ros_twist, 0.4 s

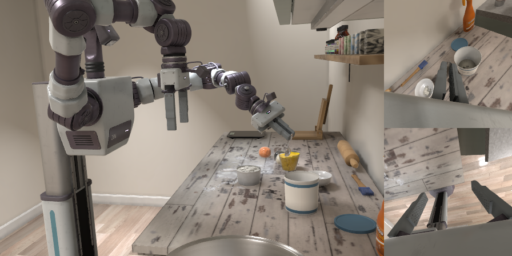R 423 -259 312, 0 0 -100, 0 -100 0, 104. L 717 29 207, 71 -45 -54, -70 -56 -44, 8. Camera 704 -1183 470, -25 95 -18, 97 25 -5

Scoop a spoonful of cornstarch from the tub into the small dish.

right_twist: {linear: {x: 0.000, y: 0.001, z: 0.000}, angular: {x: 0.00, y: 0.00, z: 0.00}}
right_gripper: {position: 0.104}
left_twist: {linear: {x: -0.001, y: 0.002, z: 0.001}, angular: {x: 0.01, y: 0.00, z: 0.00}}
left_gripper: {position: 0.000}
